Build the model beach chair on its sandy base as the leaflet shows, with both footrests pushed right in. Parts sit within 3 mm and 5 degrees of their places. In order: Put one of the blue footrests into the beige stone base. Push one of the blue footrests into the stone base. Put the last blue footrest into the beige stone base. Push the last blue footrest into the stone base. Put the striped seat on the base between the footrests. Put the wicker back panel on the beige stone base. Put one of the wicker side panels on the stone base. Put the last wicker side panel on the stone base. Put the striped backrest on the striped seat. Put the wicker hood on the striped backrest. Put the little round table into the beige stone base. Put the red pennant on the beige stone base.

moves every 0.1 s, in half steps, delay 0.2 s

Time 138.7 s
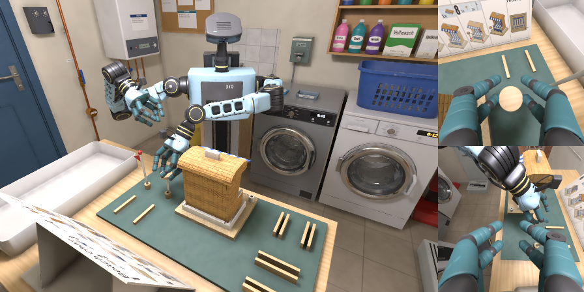C530 R442586451565567465452500412025t519479631i519521632m481521631r481479631e382602520 L455615414452574453430500571030t519523631i519477631m481474632r481526632e555570466

L597494610m500514496
L613498590r500486496
L626498558m500515496r500486496
L636496517r500485496e625494535
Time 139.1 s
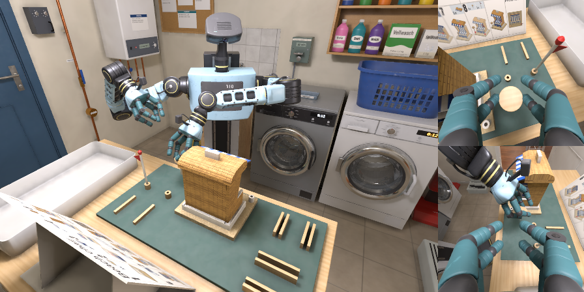C530 R442586451566567465452500412025t519479631i519521632m481521631r481479631e382602520 L468611430452573452430500571030t519523631i519477631m481474632r481526632e573565467

L638496480m500516495r500485495
L637494452r500484495
L634494438m500517495
L632494430r500483495
